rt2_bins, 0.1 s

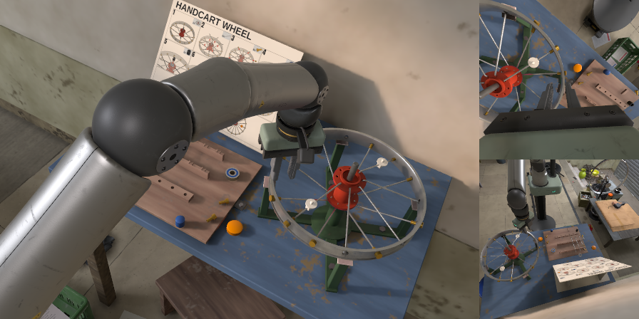R 634 -173 202, -1 0 -100, -64 76 0, 24. Camera 37 -334 916, 61 26 -75, 48 -87 9

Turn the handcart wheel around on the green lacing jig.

0 130 132 124 128 128 122 200
